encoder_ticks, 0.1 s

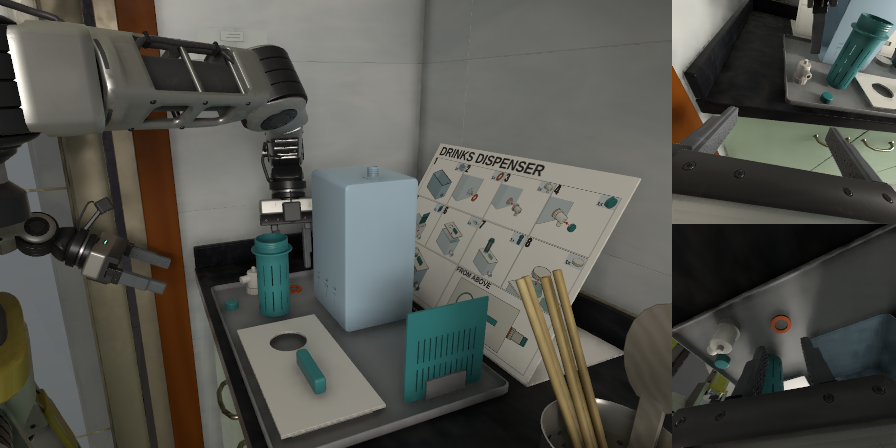R joints 91 -12 -122 52 -70 81 -6, 469 21 893, -11 -25 -96, 91 -41 0, 42. L joints -58 3 -2 139 39 -24 -44, 263 151 880, 83 -32 -45, -36 -93 0, 110. Torso joints 459. Base. Camera 59 -656 1205, 58 76 -29, 80 -60 -1
3079,1915,660,2638,1248,2971,1975,42,1390,2088,2020,3632,2489,1772,1545,110,459,0,0,2048

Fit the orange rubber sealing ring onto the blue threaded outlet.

3027,1899,657,2589,1218,2964,1961,42,1390,2089,2019,3629,2490,1775,1544,110,461,0,0,2048
